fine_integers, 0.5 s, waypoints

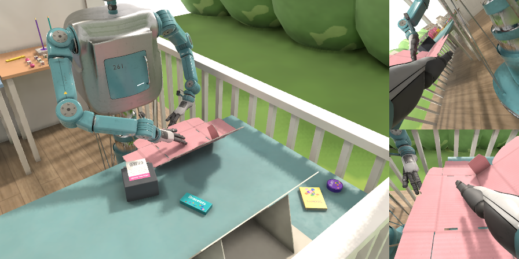R 345 27 780, -60 8 -80, 37 91 -18, 29, tips 55 104 74, 27 143 97, 5 152 103. L 181 222 707, 9 -17 -98, -47 86 -20, 28, tips 55 -104 75, 27 -140 101, 6 -153 103. Base. Camera 1408 -536 1628, -69 48 -55, 58 81 -2
34489,2660,77984,-5451,-24365,663,2901,5526,10378,7433,2682,14326,9702,451,15232,10312,18103,22208,70724,-7694,29829,-2997,2768,5539,-10379,7474,2663,-14041,10083,612,-15252,10255,0,0,0

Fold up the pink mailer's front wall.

34240,2383,77342,-5564,-24114,1337,1574,5446,10370,7436,2680,14323,9707,-634,14878,10639,20235,22876,75940,-7826,30047,-1904,2967,5547,-10422,7503,2636,-14248,9756,252,-15655,9875,2,11,3
